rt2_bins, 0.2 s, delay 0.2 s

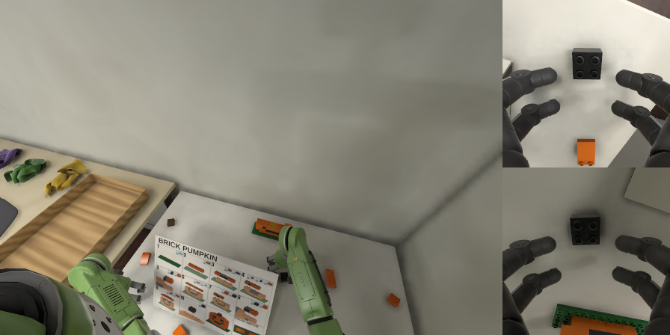R 426 -81 777, 0 0 -100, -15 99 0, 55, tips 19 -36 136, 18 35 136, -18 35 135, -18 -35 135. L 256 489 776, 0 0 -100, -13 99 0, 55, tips 18 35 135, 18 -36 135, -18 -35 135, -18 36 135. Base. Camera 114 12 1625, 72 9 -69, 13 -99 0

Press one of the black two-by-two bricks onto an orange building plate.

0 128 128 120 129 128 129 192 128 130 128 128 124 128 128 124 128 128 132 127 128 128 128 128 128 128 144 128 128 128 128 128 128 128 128 128 128 128 128 128 128 128
